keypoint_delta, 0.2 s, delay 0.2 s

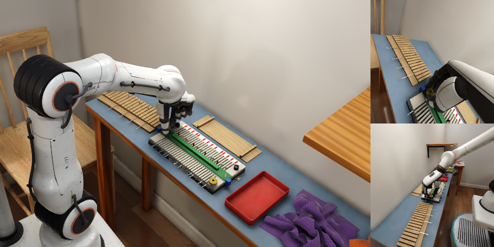R 12 884 1086, 0 100 -1, 20 1 98, 17, tips 21 47 176, 34 86 178, 9 85 177, -14 57 88, -30 57 79. Base. Camera 936, 5 62 78, 100 -8 0

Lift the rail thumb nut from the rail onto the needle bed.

R493481493502501515496501486t501509498i499492498m500495498r500501494l500502495 B500500500
